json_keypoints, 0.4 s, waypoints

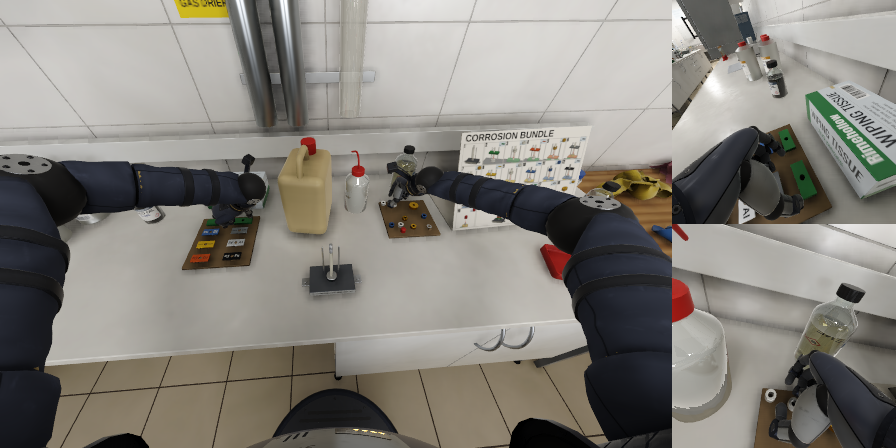R 736 -209 30, 9 36 -93, 97 -26 0, 16, tips 17 25 106, 17 69 108, 6 43 74, -10 40 66, -22 38 60. L 644 298 57, 39 2 -92, 5 -100 0, 40, tips 15 -9 125, 15 -84 126, 6 -44 74, -10 -40 66, -21 -39 60. Base. Camera 130 -2 561, 68 -2 -73, -3 -100 0
{"right": {"points": [725.0, -252.0, 141.4, 719.1, -204.4, 30.0, 753.5, -213.7, 29.9], "thumb": [16.9, 25.5, 106.2], "index": [17.0, 68.8, 107.8], "middle": [6.0, 43.4, 74.3], "ring": [-9.9, 40.0, 66.2], "little": [-21.5, 38.5, 59.6]}, "left": {"points": [597.1, 295.8, 167.6, 645.1, 268.2, 57.0, 642.3, 327.9, 57.0], "thumb": [15.2, -9.1, 124.7], "index": [15.3, -84.0, 125.5], "middle": [6.2, -43.7, 74.2], "ring": [-9.9, -40.2, 66.1], "little": [-21.4, -39.2, 59.5]}, "base": [0.0, 0.0, 0.000]}

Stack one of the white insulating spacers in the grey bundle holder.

{"right": {"points": [732.1, -235.1, 116.5, 726.5, -186.6, 5.5, 760.7, -195.8, 5.4], "thumb": [17.6, 25.6, 106.2], "index": [17.2, 69.0, 107.3], "middle": [6.0, 43.4, 75.0], "ring": [-9.9, 40.0, 66.3], "little": [-21.3, 38.5, 59.6]}, "left": {"points": [618.2, 294.9, 143.2, 666.3, 267.3, 32.6, 663.5, 326.9, 32.6], "thumb": [15.3, -9.0, 124.7], "index": [15.4, -84.2, 125.5], "middle": [6.2, -43.7, 73.6], "ring": [-10.0, -40.2, 66.2], "little": [-21.1, -39.2, 60.2]}}
